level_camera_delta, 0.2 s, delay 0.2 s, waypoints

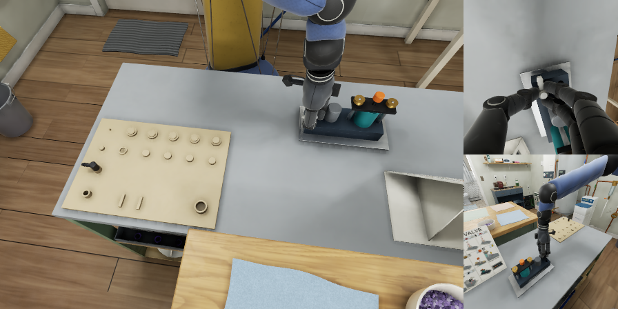R 220 626 465, 18 98 7, 40 -14 90, 4, tips 0 -13 175, 15 13 178, -15 12 177. Base. Camera 704, -2 88 48, 100 2 0

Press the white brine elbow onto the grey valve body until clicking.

R500512500500500500496t500520490i500480491m500485494 B500500501
